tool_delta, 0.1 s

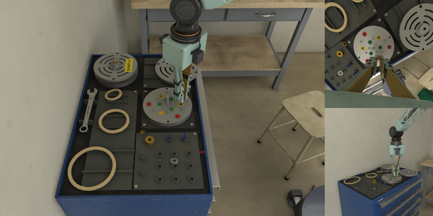R 68 689 685, 0 100 -2, 64 1 77, 8. Camera 763, 0 74 67, 100 0 0

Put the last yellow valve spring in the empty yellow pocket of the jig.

R502503514498501500492
